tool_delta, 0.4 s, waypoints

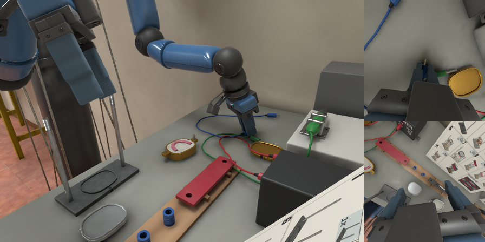R -118 95 313, 37 91 -21, 14 -27 -95, 94. L 187 334 637, 34 93 11, 30 0 -95, 14. Base. Camera 354, -2 42 91, 100 4 0

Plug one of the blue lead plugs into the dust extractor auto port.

L506499501500500500486 B500500500
